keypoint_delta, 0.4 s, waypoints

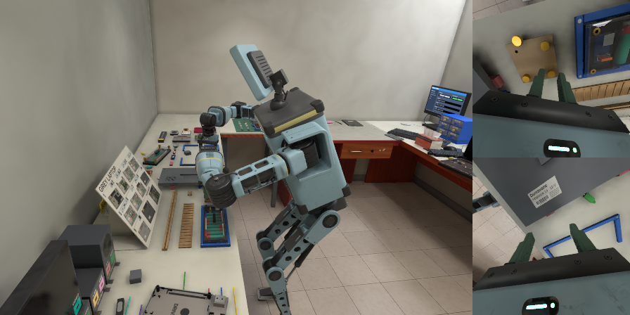R -139 623 1499, 0 100 -1, -98 0 18, 71. L -111 692 1175, -1 100 -1, -32 -1 -95, 26. Base. Camera 1530, 1 39 92, 100 -4 0

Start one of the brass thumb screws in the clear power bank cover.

L500511499500499501500499501 B500500500
